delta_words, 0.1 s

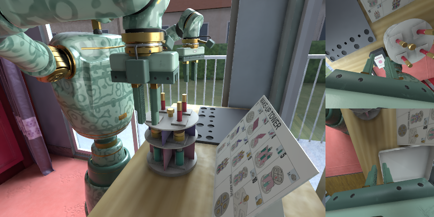R -33 139 306, -1 100 1, 97 1 -25, 17. L 108 150 707, 0 100 -1, -83 0 -56, 29. Base. Camera 469, -1 37 93, 100 4 0

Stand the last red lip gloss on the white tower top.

R near 1 L right 17 down 1 away 41 tipaway 0 B500500500
